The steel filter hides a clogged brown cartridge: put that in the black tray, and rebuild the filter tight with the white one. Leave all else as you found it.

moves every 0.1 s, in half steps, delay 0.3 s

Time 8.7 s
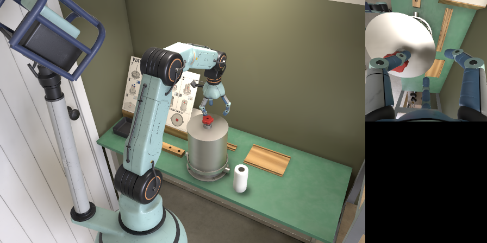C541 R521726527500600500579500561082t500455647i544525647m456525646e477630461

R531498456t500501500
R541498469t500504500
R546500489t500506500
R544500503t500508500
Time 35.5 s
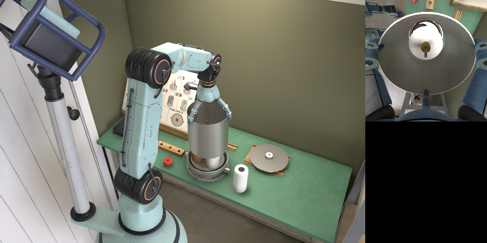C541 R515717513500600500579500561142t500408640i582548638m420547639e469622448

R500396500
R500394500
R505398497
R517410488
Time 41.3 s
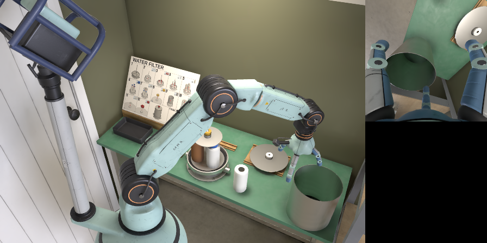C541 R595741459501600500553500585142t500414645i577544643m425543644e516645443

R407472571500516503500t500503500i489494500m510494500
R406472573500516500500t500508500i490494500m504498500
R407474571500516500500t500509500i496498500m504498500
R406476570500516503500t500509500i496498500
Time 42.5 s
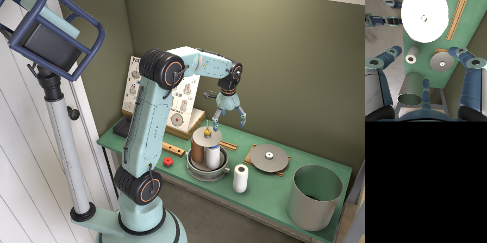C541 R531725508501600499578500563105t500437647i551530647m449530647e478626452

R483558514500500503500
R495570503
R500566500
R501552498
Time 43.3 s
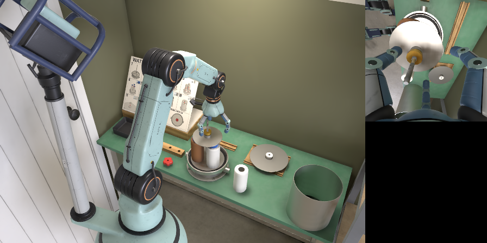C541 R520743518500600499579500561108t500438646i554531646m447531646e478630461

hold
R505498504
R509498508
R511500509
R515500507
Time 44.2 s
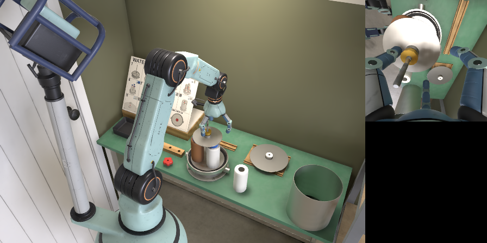C541 R522744519500600500579500561108t500438646i554531646m447531646e480631463

R520500542t500507501
R496500549t500508501
R470500548t500507501
R455500530
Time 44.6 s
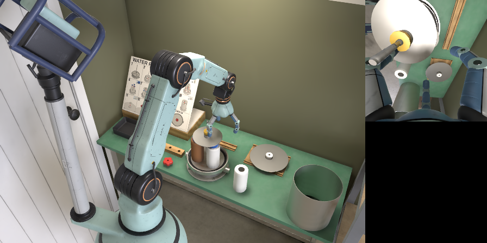C541 R530744519500600499579501561112t500432646i554531646m447531646e484634465

R455498501t500498500
R462498477t500496499
R482500459t500494499
R502500450t500490499
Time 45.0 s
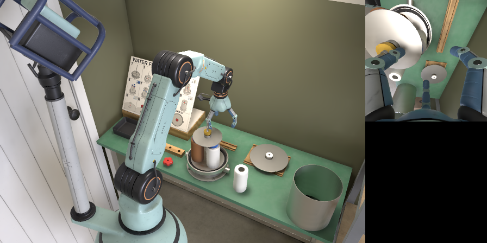C541 R527744528500600499579501562104t500444647i554531646m447531646e484636469

R528500451t500491499
R546498470t500499500
R547500500
R538502523t500504501
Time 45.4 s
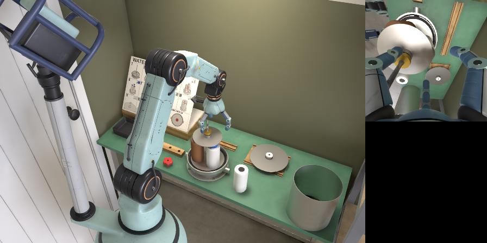C541 R522744522500600500580500560109t500436646i554531646m447531646e480632464

R519500539t500506501
R498500550t500509502
R472500550t500509501
R451502535
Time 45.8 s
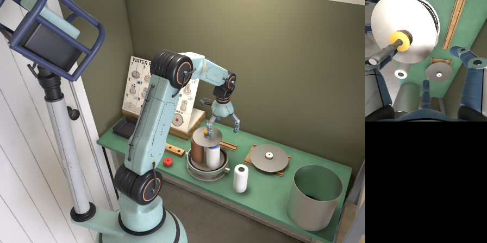C541 R530744519500600500579501561113t500430645i554531646m447531646e484634465

R451498503t500497500
R461498475t500495500
R482500459t500494500
R504500451t500492499
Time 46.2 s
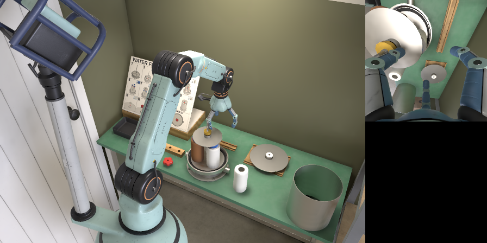C541 R527744528500600499578501562104t500444647i554531646m447531646e484636468

R528500453500498500500t500494499
R544498472
R547500500t500504500
R538500523t500505501
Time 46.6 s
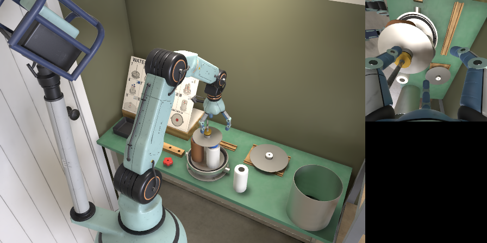C541 R522744522500600500580500560110t500435647i554531646m447531646e480632464

R518500541t500507501
R498500550t500508501
R470500548t500508501
R452502533
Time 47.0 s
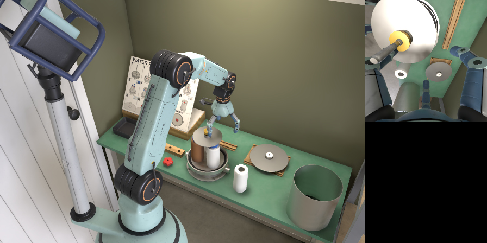C541 R531743519500600500579500561112t500432645i554531646m447531646e484634464

R453498500t500497500
R462498474t500496500
R476500454t500494500
R486500442t500491499
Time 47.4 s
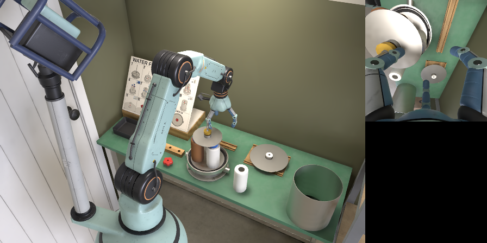C541 R527743528500600500579500562104t500443647i554531646m447531646e483636468

R497500456t500494499
hold
R500500500t500501500
hold
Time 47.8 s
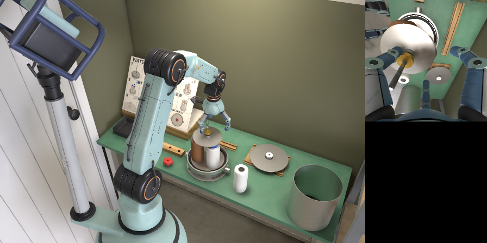C541 R521743520500600500580500560108t500438647i554531646m447531646e479631463

R504500498
R528502497
R551502498
R552502509
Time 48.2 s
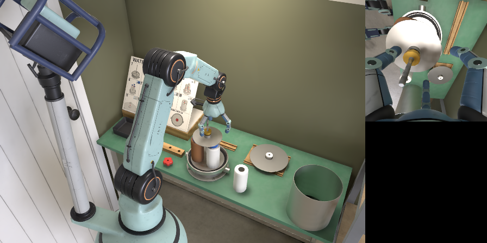C541 R521743518500600500579500561109t500437646i554531646m447531646e479630462

R539500525t500503501
R518500541t500506501
R496502549t500507501
R470500548t500505500
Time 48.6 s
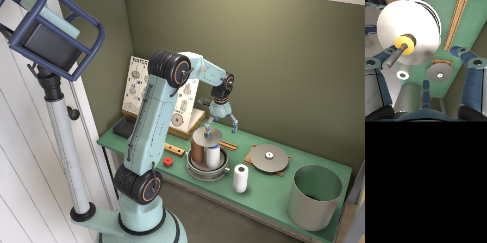C541 R529743518500600500579500561111t500433646i554531646m447531646e483633463

R453500531t500499500
R453500500500502500500t500496500
R462498477t500496500
R481498461t500495500
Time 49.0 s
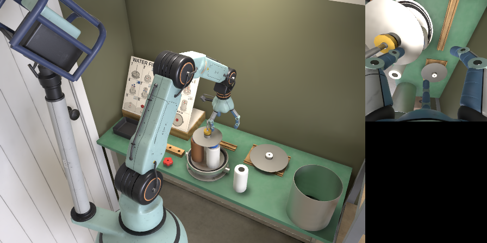C541 R530743527500600500578500562104t500444647i554531646m447531646e485636468

R502500450t500492499
R528500453t500493499
R546498470
R545500499t500503501
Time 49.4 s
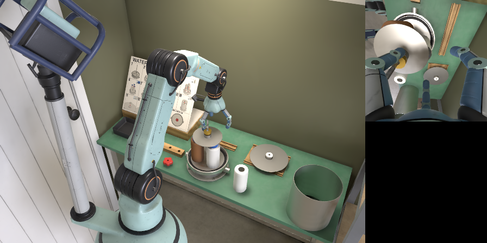C541 R522743525500600500580500561105t500442647i554531646m447531646e480633465

R538500523t500505501
R518500541t500506501
R498500550t500509501
R470500548t500508501
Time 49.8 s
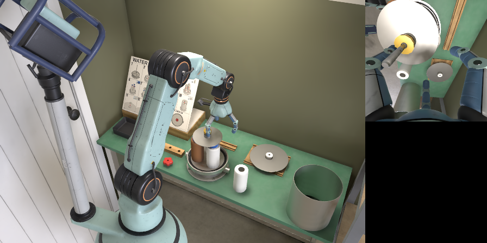C541 R529743518499600500579500561112t500432646i554531646m447531646e483633463

R450502532t500501500
R452500502t500497500
R464498475t500496499
R482498459t500495499
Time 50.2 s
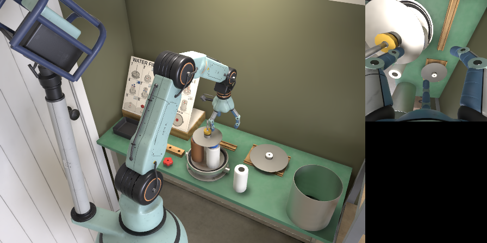C541 R530743527500600500578501563104t500444647i554531646m447531646e485636468

R501498452t500492499
R528498453t500493499
R546498470t500499500
R548500498t500503501
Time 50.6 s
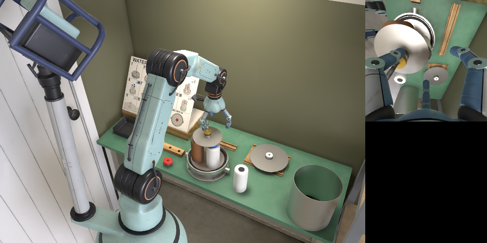C541 R522743525500600500580500561105t500443647i554531646m447531646e480633465

R538502523t500505501
R518500541t500506501
R498500550t500508501
R470500548t500508501
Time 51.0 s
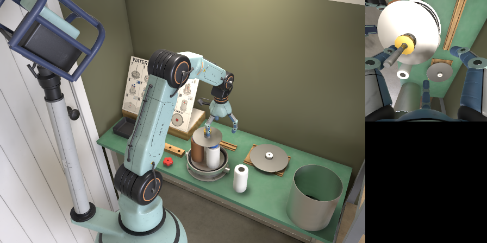C541 R529743518499600500579500561112t500432646i554531646m447531646e483633463

R452502533
R452500502
R461498475t500495500
R482498459t500494500
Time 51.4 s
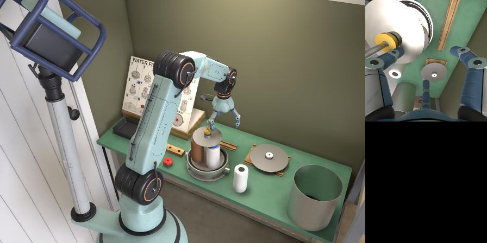C541 R530743526500600500578501563104t500444647i554531646m447531646e485636468

R504500451t500492499
R528500453t500494499
R544498472
R547500500t500503501
